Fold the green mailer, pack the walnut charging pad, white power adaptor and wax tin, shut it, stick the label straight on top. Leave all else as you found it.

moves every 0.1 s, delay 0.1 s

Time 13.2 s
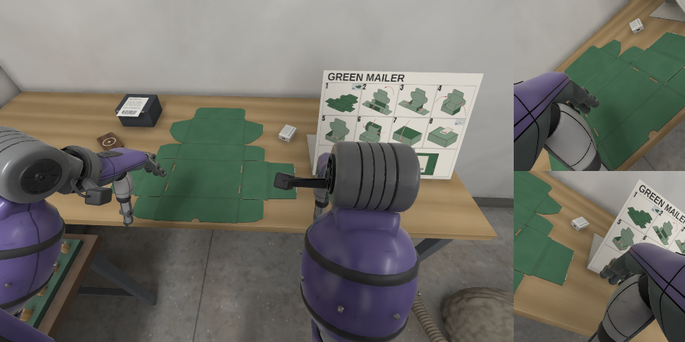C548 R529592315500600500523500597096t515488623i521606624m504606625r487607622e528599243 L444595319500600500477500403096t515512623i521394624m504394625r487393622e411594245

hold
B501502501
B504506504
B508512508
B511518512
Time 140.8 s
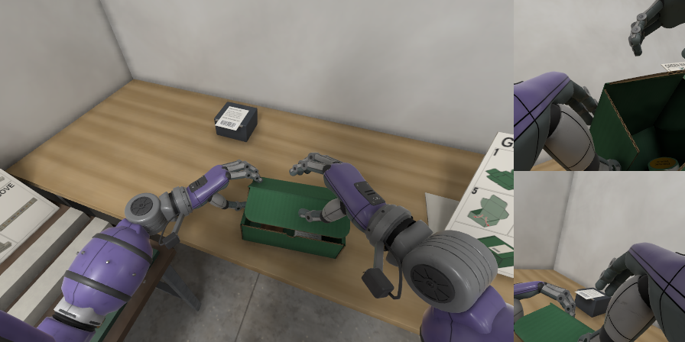C548 R519585314445573541484442580060t515509624i521584626m504584625r488585622e578599215 L495611332580557519458575449056t516487625i521417625m504415625r487415621e424600243

Lt497516499i499506500
Lt497517499
R500501501 Lt497518498
Lt497519498
R500501501 Li500505501
Lt498514499i500504500r500501500
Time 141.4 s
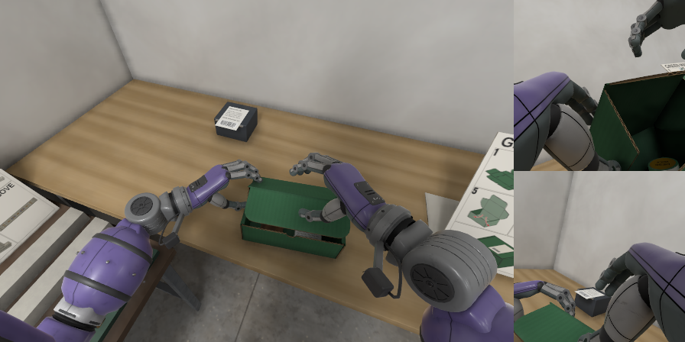C548 R519586314445573541484442580060t515509624i521584626m504584625r488585622e578599215 L495611332580557519459576449057t516488624i520417626m504415625r487415621e424600243

L499506499t499501500i500505500m500502500r500506500
Lt500493500i500508499m500504499
R500507500500499500500 Lt500489499i500511499m500505499
R499520500500497500500e503498493 Lt500495500i500508500m500502500
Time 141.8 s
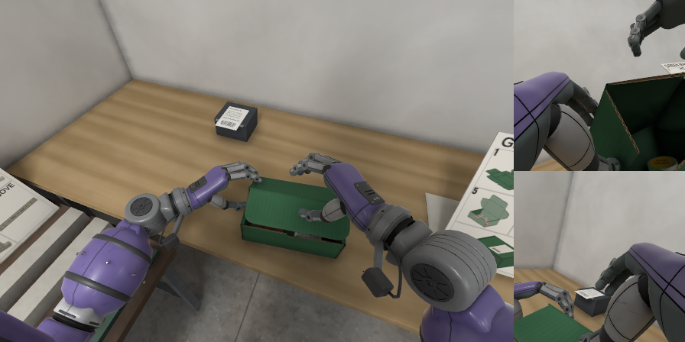C548 R519587314445573541484442580060t515509624i521584626m504584625r488585622e578599214 L495612332580557519458575449049t515482624i521418625m504419625r487421621e425601243

R497528504500497500500e502499495 Lt500496499i500510499m500505500r500505500
R495528510 Lt500499500r500507500
R494526516 Lt501500500m500504500r500507500
R495522522 Lt501501500i500504500m500503500r500505500
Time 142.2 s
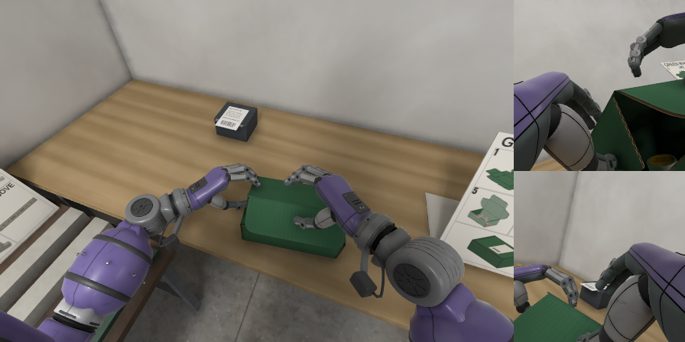C548 R517598318444573539481442579062t517508624i521584626m504584625r488585622e578599215 L495612332580557519458575449041t514480624i521426625m504424625r487427621e425601243

R497519523t498502500 Lr500504500
R498517518499500500500t497504500
R499516510497500501500 Li500502500
R499516503496500501500t496505500 Lt501508500i500490500m500490500r500490501
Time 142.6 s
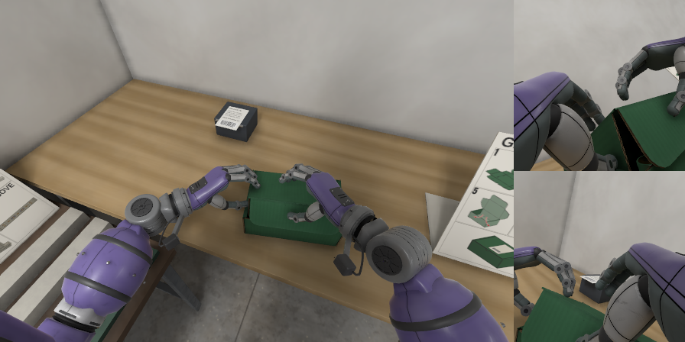C548 R516606325443573537481444581062t516507624i521584626m504584625r488585622e577599221 L495612332580557519458575449039t515481624i521428625m504426625r487431621e425601243

R499516498493501502500 Lt500503501i500495501m500497501r500491500
R499515495490501502500 Lt500509501i500492500m500494500r500490500
R500511495490500502500 Lt500512501i500495500m500496500r500491500
R500505497t498502500 Lt500514500
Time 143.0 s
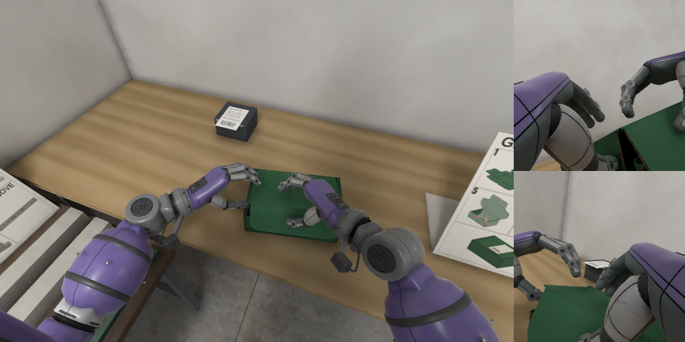C548 R516612323441576528483455588059t515511624i521584626m504584625r488585622e576600221 L495612332580557519458575449049t515483624i521418625m504418625r487419622e425601243

Lt500515500
R500500500500500500500 L500500500t500516500i500499500
Rt498500500 Lt500517500
Rt498499500 Lt500516499
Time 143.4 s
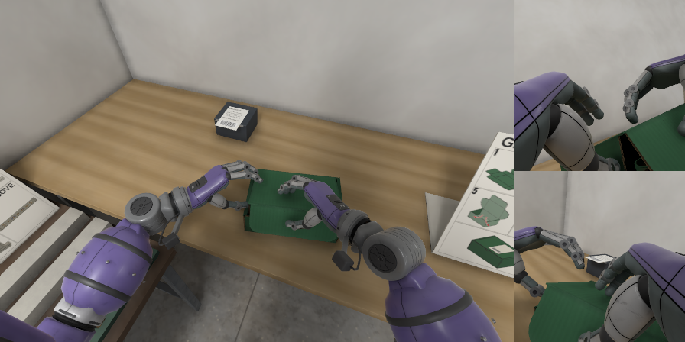C548 R516612322441576527483456588058t515511624i521584626m504584625r488585622e576599221 L495611332580557519458575449056t516487625i521416625m504416625r487415622e424600243

Lt499516499
Rt498499500 Lt499516499
Rt498499500 Lt499517499
Rt498499500 L498503500498496498500
Rt498499500 L496503501496490494500t499518498
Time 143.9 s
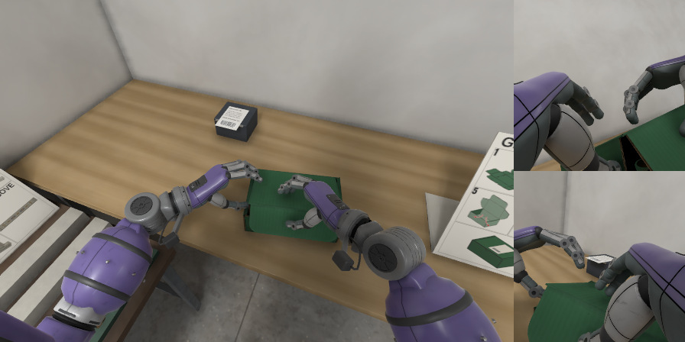C548 R516612322441576527483456588059t515510625i521584626m504584625r488585622e576599221 L495611332580556520460576448058t516488625i521416625m504416625r487415622e425601242

Rt498499500 L494503501495486492500
L493503501494485492500t498517498
L494504501494485492500
Rt499499499 L494505501494486492500t496514498e513502479
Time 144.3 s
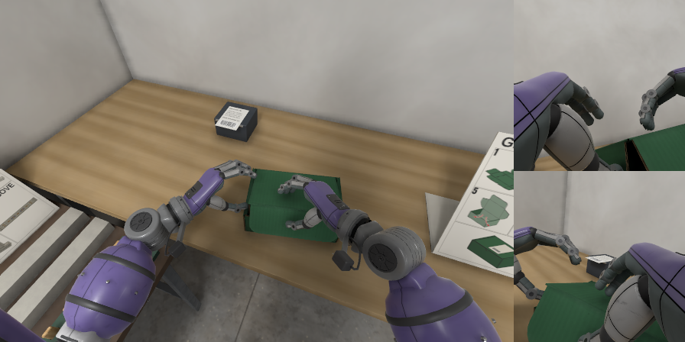C548 R516612322441576527483456588060t515509625i521584626m504584625r488585622e576599221 L492611334581548533482575436062t517493624i521416625m504416625r487415622e431603233

R499495497504498499500 L494507501493487491500e509500482
R498486493508495498500 L494508501493487490500t495513498e509500484
R499480491510494498500 L495508500493487490500t494513498e512500483
R500477493509496499500 L496509500493487491500t493512498e518501483
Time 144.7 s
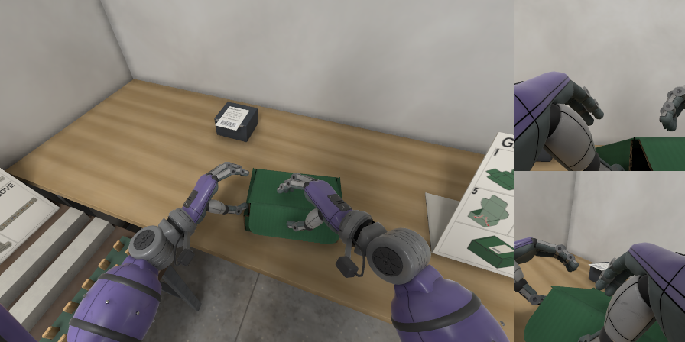C548 R516606320441575531477448582061t515509624i521584626m504584625r488585622e580598219 L490612334581540544506569427062t518493624i521416625m504416625r487415622e435603226

R500477494508498499500 L496509500493487491500t492510498e525502483
R500476495508499499500t500500501 L496510501494487490500t492506498e530501483
R501483497506500500500 L497508501496491493500t491509498e524501489
R501493500502500500500t501501501 L499506501498496498500t490507499
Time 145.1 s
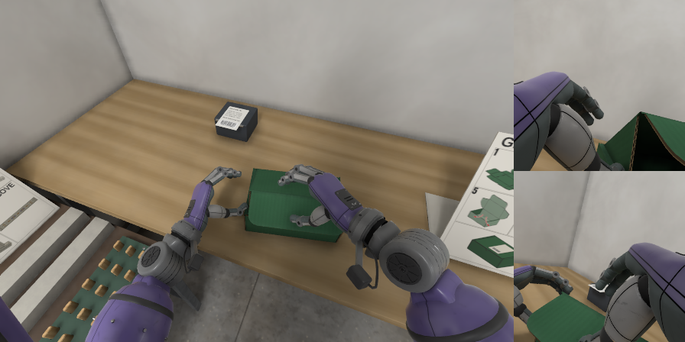C548 R516597318442572538476439576061t514509624i521584626m504584625r488585622e582597218 L488613335578533553527560424061t519492622i521416625m504416625r487415622e443603220

Rt501501500 Lt489509499
Lt488509499
hold
Lt487509498
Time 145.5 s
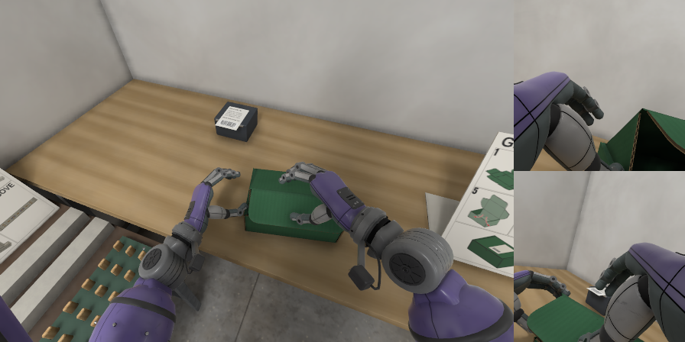C548 R516596318442572538475440576060t515510624i521584626m504584625r488585622e582597218 L488613335578533554528559424061t518492622i521416625m504416625r487415622e443603220

R502492502 Lt487509498
R505480504499500500500 Lt486509498
R508474506498500500500 Lt486510498
R510474508497500501500 Lt486508498
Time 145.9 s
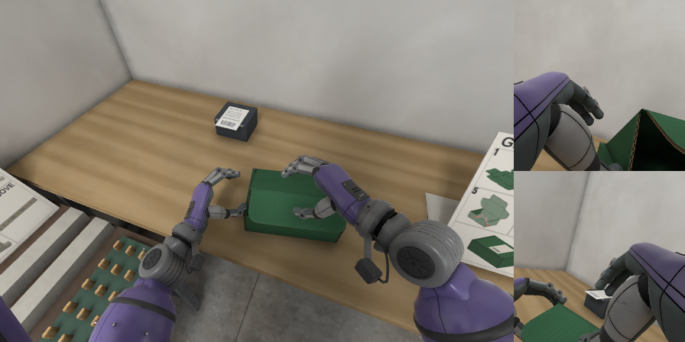C548 R518590319442572537475441577060t515510624i521584626m504584625r488585622e584596221 L488613335578533554528559424061t517492622i521416625m504416625r487415622e443603220

R508482506 Lt485510498
R504493503499500500500 Lt485508498
Lt484511498
Lt485508498
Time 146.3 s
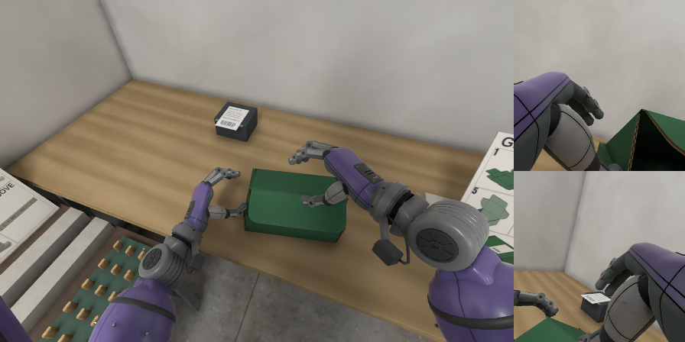C548 R520585321441573536476442578060t515510624i521584626m504584625r488585622e585595225 L488613335578533554528558424061t517492622i521416625m504416625r487415622e443603220

L500506502t484511498
R500500501 Lt484508498
R500500502 Lt483511497
Lt484508497
Lt483510497
R499500501 Lt483508498
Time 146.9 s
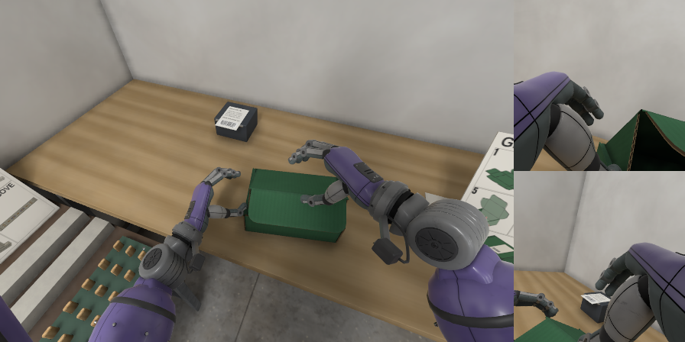C548 R520585321441573536476442578060t515510624i521584626m504584625r488585622e585595225 L488613335578533554528558424061t516492622i521416625m504416625r487415622e443603220

hold
Lt484510497
R500503497502500500500 L501504501t491509498
R497512485509500499500 L501502500501499501500t493512498
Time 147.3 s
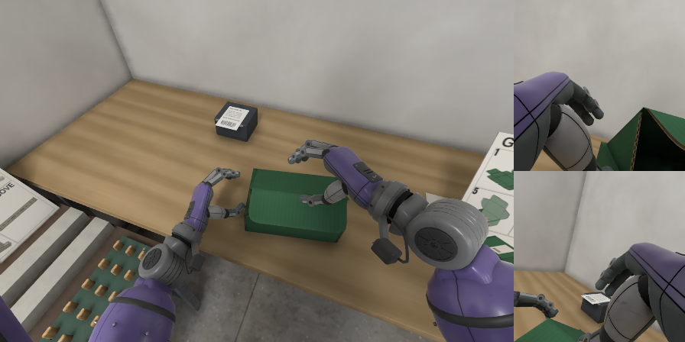C548 R520585320441572536476441577060t515510624i521584626m504584625r488585622e585595224 L488614334577534554527559424067t501498620i521416625m504416625r487415622e444603219

R493520474514500498500 L500496500t510496503
R492526474516500498500 L499495498t513492505
R493528483515500498500 L499496499t510490504
R496529494511500498500 L500498500t509494502
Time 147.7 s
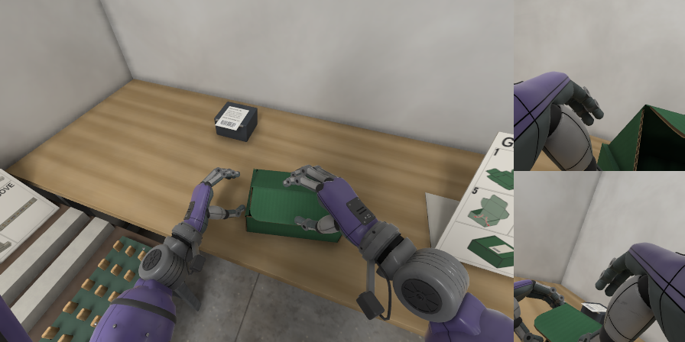C548 R517595312443564552474426562060t515510624i521584626m504584625r488585622e588593209 L488613334577533555528560425062t511493624i521416625m504416625r487415622e444603219

R499525503508500499500 Lt507495501
R502513511 Lt503499500
R503502514501500500500 Lt499500500
R502491512
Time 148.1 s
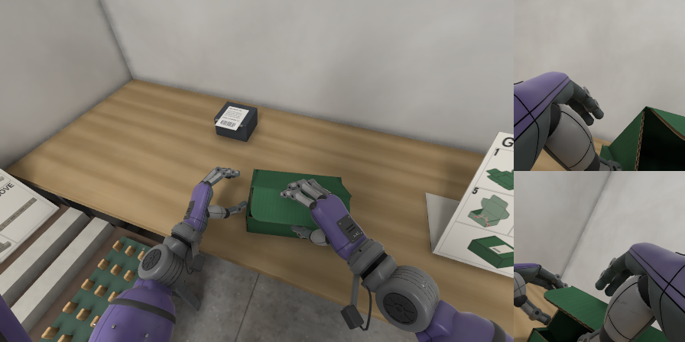C548 R517601315444560557473422557060t515509624i521584626m504584625r488585622e594589214 L487612334577533555528560425059t516490624i521416625m504416625r487415622e443603219

R501484508 Lt499501500
R501481507
R501482507
R501482507
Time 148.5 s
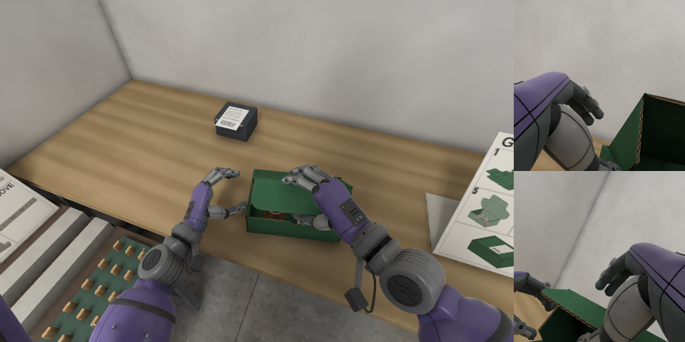C548 R518594318444561556473422557060t515509624i521584626m504584625r488585622e591592216 L487612334577533555528560425059t515490624i521416625m504416625r487415622e443603219

R501484505
R500491503
hold
hold
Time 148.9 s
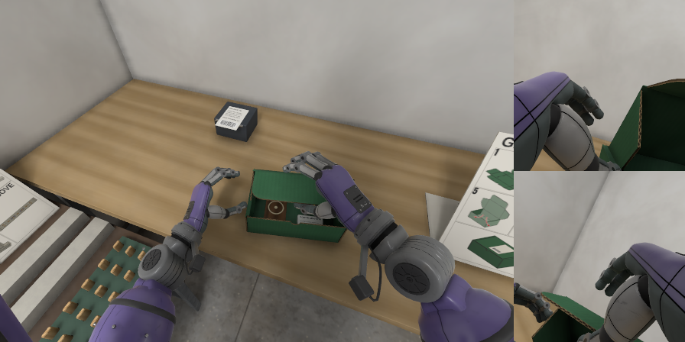C548 R518589320444561557473422557060t515509624i521584626m504584625r488585622e589593217 L487612334577533555528560425060t515490624i521416625m504416625r487415622e443603219

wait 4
R500500499
hold
hold
L504499499500499500500
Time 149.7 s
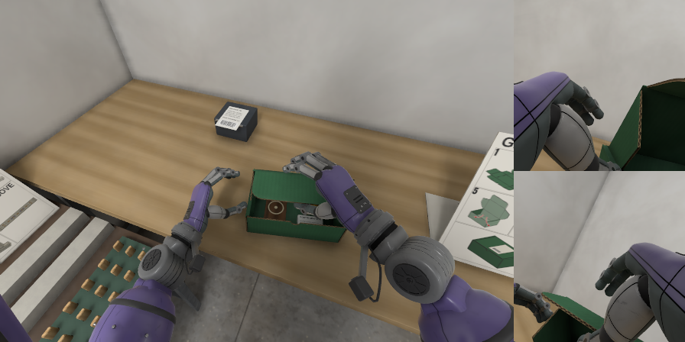C548 R518589320444561556473422557060t515509624i521584626m504584625r488585622e589593217 L487612334577533555528560425060t515490624i521416625m504416625r487415622e443603219

L509497497
L512498497
L512500499
L511502500
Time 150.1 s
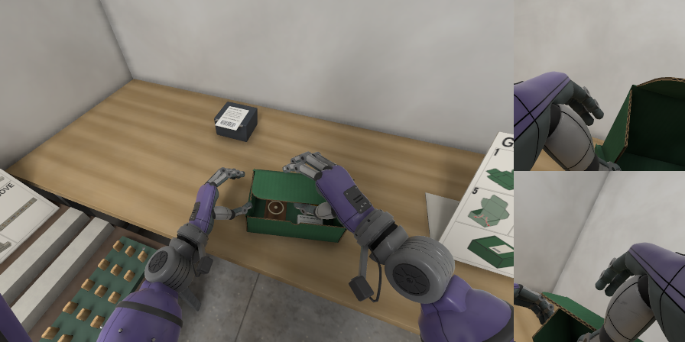C548 R518589320444561557473422557060t515509624i521584626m504584625r488585622e589593217 L492612334576533555528559425060t515490624i521416625m504416625r487415622e447603218

R500501499 L509503500
R500505491 L506505500
R500508483500499500500 L503507501e504500501
R500506479498499500500 Le501500501
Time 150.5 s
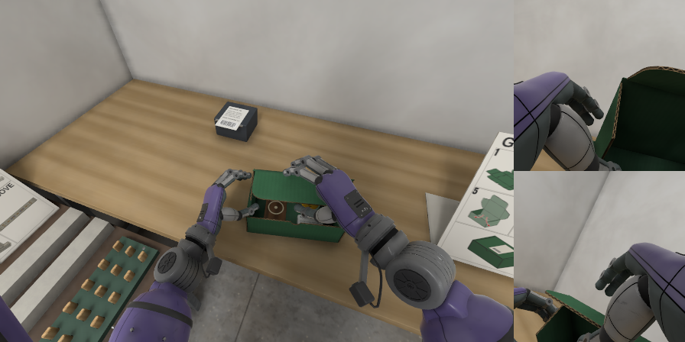C548 R518591316444560556473422557060t515509624i521584626m504584625r488585622e591592214 L495614334576533555529560425058t517489625i521416625m504416625r487415622e450603219

R500501481495499500500 L500503500
R500492488491499501500 Lt497503500
R502483498488500502500e485510501 Lt496504500
R505480508488500502500e486510516 Lt495504499
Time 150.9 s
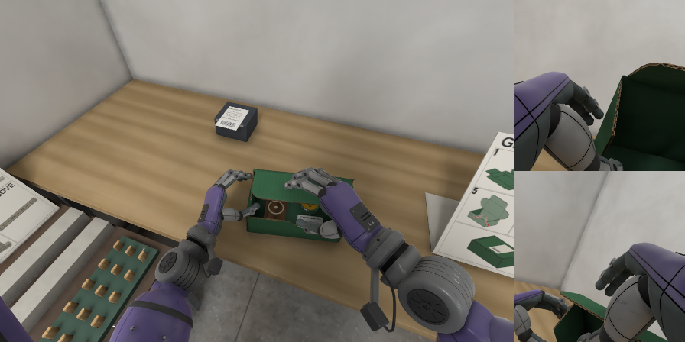C548 R518588310442566548473429566060t515509624i521584626m504584625r488585622e587593210 L495614334576533555528559425058t518489625i521416625m504416625r487415622e449603219

R506480517488500501500e493506529 Lt495504499
R507484524489500501500e498502538 Lt495505499
R507487527490500501500e500498538 Lt494506499
R504493518494500501500e501498525
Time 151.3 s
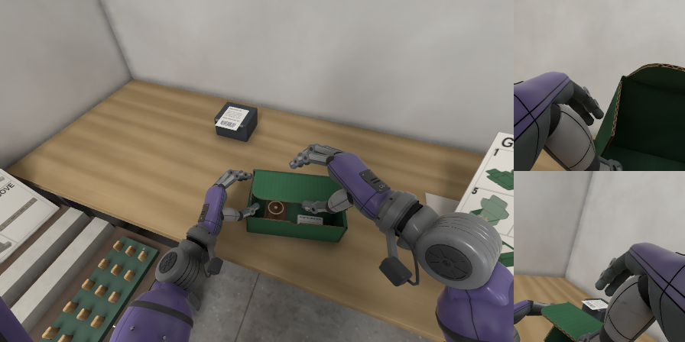C548 R521582319441572536474441576060t515509624i521584626m504584625r488585622e586595224 L495614334576533555529559425057t517488624i521416625m504416625r487415622e449603219

Lt494507499
Lt494506499
R500499500 L499503500t493507500
R500501501 Lt493508500
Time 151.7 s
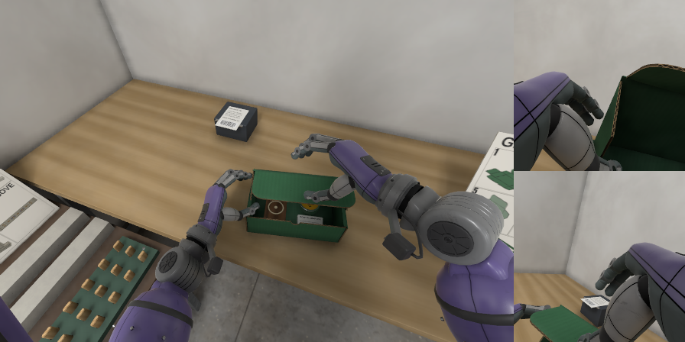C548 R521581321441573535475442577060t515509624i521584626m504584625r488585622e586594226 L495614334576533555529559425058t517489624i521416625m504416625r487415622e449603219

R501510505 L499504500
R502520508 L499505500t492507499e501500500
R501524504 L499505500e499500500
R500524498 L499506499
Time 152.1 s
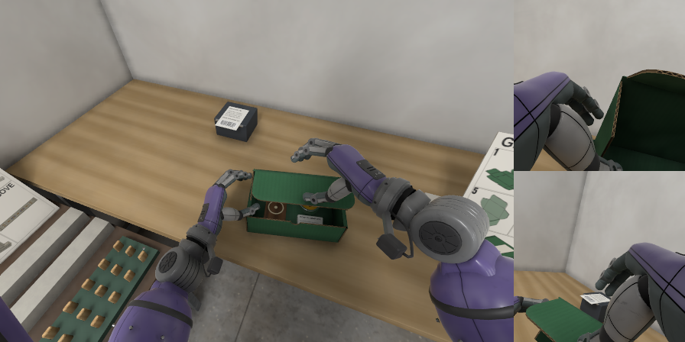C548 R521588323441573535475442577060t516510624i521584626m504584625r488585622e586594225 L495614334577533555529559424059t517490625i521416625m504416625r487415622e448603219

R498523498 Lt491507498e503500499
R496522503t499499500 Lt491508498
R495520509 Lt491510498
R495519513 Lt490511498
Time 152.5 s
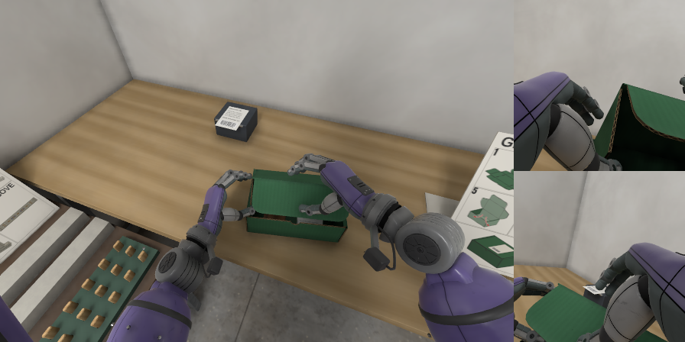C548 R520597323441573535475442577061t515508624i521584626m504584625r488585622e584595223 L495614334577533555529559424056t517487624i521416625m504416625r487415622e447603219

R496516515t499501500 Lt490512498
R496514516 Lt489513498
R496511519t498502500 L499506500t489514498
R497508519
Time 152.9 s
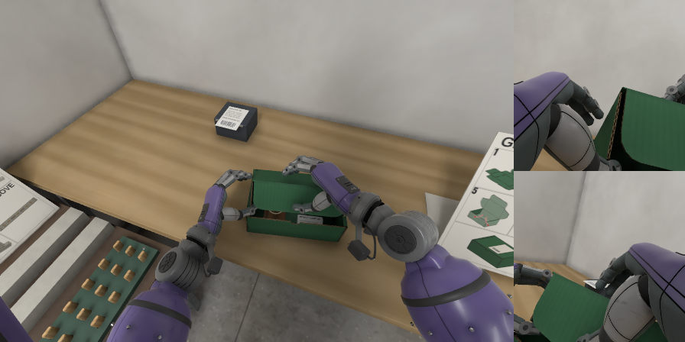C548 R518603330441573535475442578062t516507624i521584626m504584625r488585622e582596228 L495614334577533555529559424057t516488624i521416625m504416625r487415622e447603219

R499504513t498503500 Lt489514498
Rt498504500 Lt489513497
Rt497504500 Lt489513497
Rt497504500
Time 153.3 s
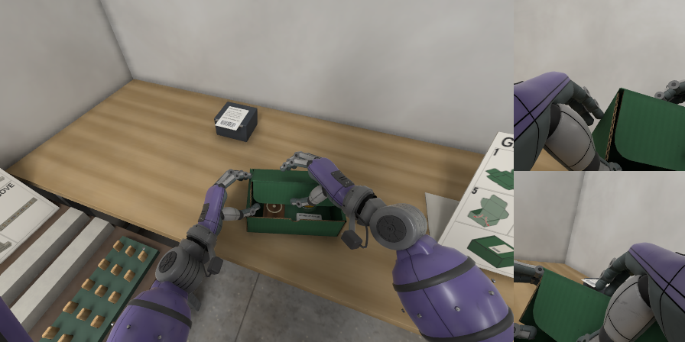C548 R518604333441573535475442577061t516508624i521584626m504584625r488585622e581596231 L495614334577533555529559424060t516491624i521416625m504416625r487415622e447603219

Lt489511497
Rt497504500 Le501500499
Lt489510497e497500500
L498506499501499501500t488510497e496499500
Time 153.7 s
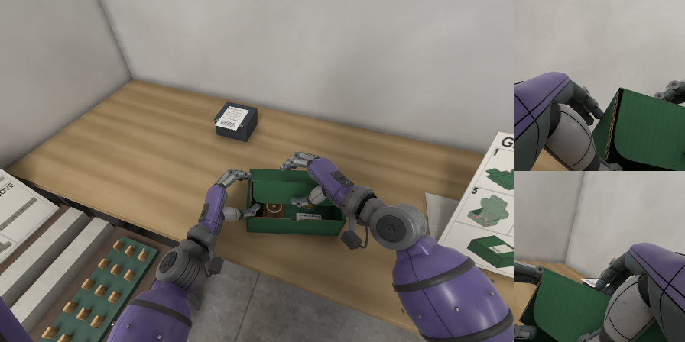C548 R518604333441573535475442577061t515509624i521584626m504584625r488585622e581596231 L495613334576533555529559424059t516490624i521416625m504416625r487415622e446603220

L498504497501497501500t488509497e503498494
Rt497504500 L496501494501495501500e512497487
L493500493501495501500t489510497e511497486
L489499495501496501500t490510497
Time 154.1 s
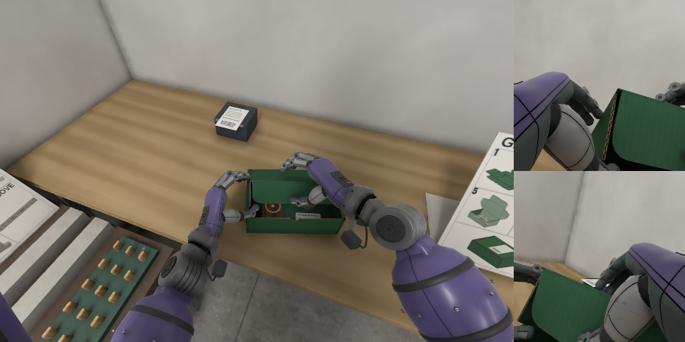C548 R518604333441573535475442577059t516510625i521584626m504584625r488585622e581596231 L494613332573533560534559427061t513491623i520415625m504416625r487415622e449602216

L486500498t491510497
R500500501500500500500t496502499 L485502500
R499505502498497500500 L489505502t493506498i501501500
R499510503496494500500t496501499 L494508503
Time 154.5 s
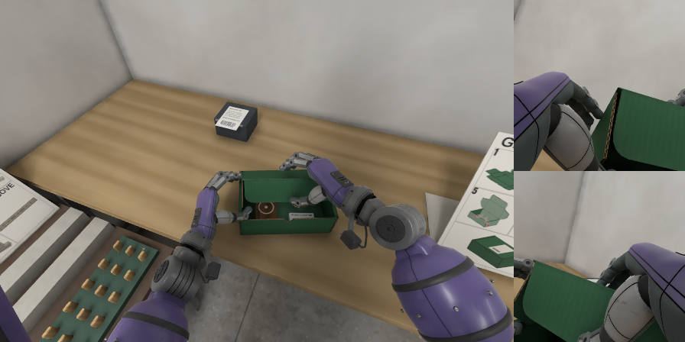C548 R518605333440573533474443578058t515511624i521584626m504584625r488585622e582595232 L490612333571532562536559428065t513496622i521416625m504416625r487415622e448602215

R500512502494494500500 L497509503t493505498
R499512500492496501500t497500500
R500511499491498501500t498500500
R500511497490499500500i500499500 Lt489505498
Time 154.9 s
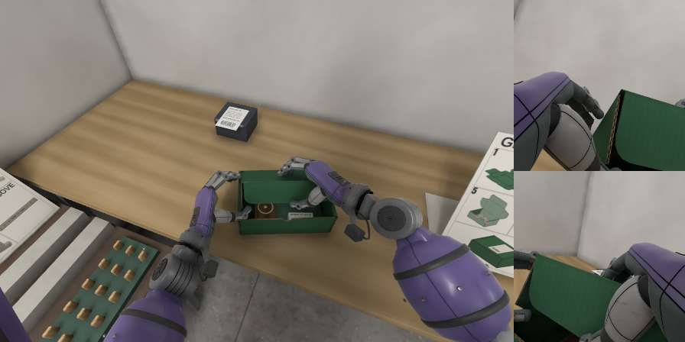C548 R517610333438575521469451582061t513509624i521585626m504586625r488585622e583594236 L489613333572533561536558427065t517496622i521416625m504416625r487415622e447602216

R500508494488500500500t499501500 Lt488505498
R501507492488500500500t500502500m500497500
R501507490488500500500 Lt487505498
R500506488489500500500i500497499m499493500r499494500
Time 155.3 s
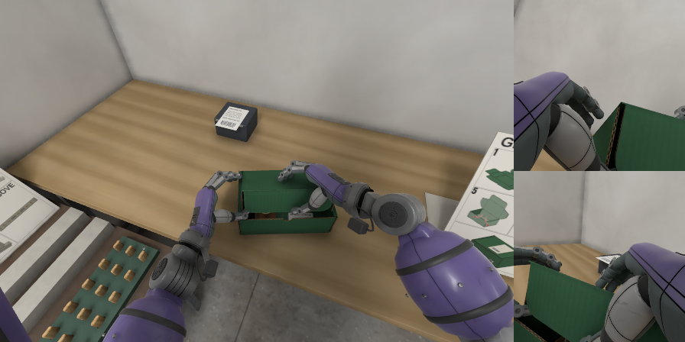C548 R518611330437577511470463588066t514507624i521586626m504590625r488591621e585593236 L489613333572533561535558427065t517496622i521416625m504416625r487415622e446602216

R500506490t500504501i500496500m499491500r499492500 Lt486504498
R499506494496499499500t500505501m500489500r499490500
Rm500488500r500489500 Lt486504498
Rt500505500m500487499r500488500
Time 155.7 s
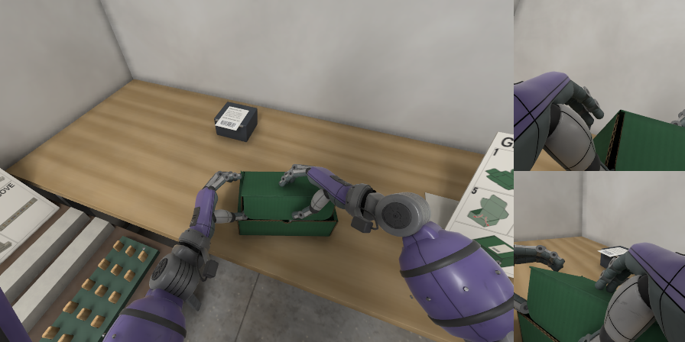C548 R518610328437577508470467589065t514508625i521584625m504590626r487591621e585592236 L489613333572533561535558427066t516497622i521416625m504416625r487415622e446602216

R498506497m500486499r500487500 Lt486503497
Rm500485499r500486500
Rt500506499m500485498r500486500
Rm500485498r500485499
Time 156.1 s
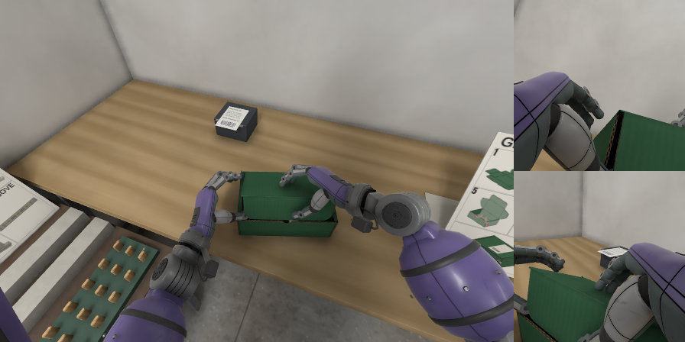C548 R518610328437577508470466589063t515507625i521583626m504588626r487589622e585592236 L489613333572533561535558427065t515496622i521416625m504416625r487415622e446602216

R498506496498499500500t500507500i500501500m500484498
R498503496504499500500r500485499 L497505500502499502500t487505498
R498499495510498499500t498509500m501485498 L498504498t488504498
R499496495513498499500i500501500 L498504497501498501500t489504498
